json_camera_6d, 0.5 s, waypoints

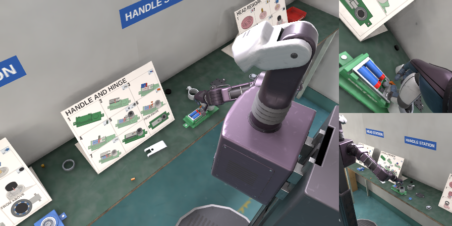R 149 -32 1290, 16 48 86, -64 -61 46, 5, tips 15 27 91, 15 52 92, 6 37 57, -8 34 51, -18 33 46. Base. Camera 1025, 0 -63 -78
{"arm": {"position": [0.149, -0.032, 1.290], "rotation": [-0.750, 0.628, -0.209, -0.641, -0.612, 0.462], "gripper": 0.005, "thumb": [0.015, 0.027, 0.091], "index": [0.015, 0.052, 0.092], "middle": [0.006, 0.037, 0.057], "ring": [-0.008, 0.034, 0.051], "little": [-0.018, 0.033, 0.046]}, "base": [0.000, 0.000, 0.000]}

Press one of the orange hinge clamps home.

{"arm": {"position": [0.160, -0.029, 1.281], "rotation": [-0.749, 0.636, -0.186, -0.634, -0.604, 0.483], "gripper": 0.006, "thumb": [0.015, 0.026, 0.091], "index": [0.015, 0.052, 0.092], "middle": [0.005, 0.037, 0.062], "ring": [-0.008, 0.033, 0.055], "little": [-0.018, 0.033, 0.050]}, "base": [0.000, 0.000, 0.000]}
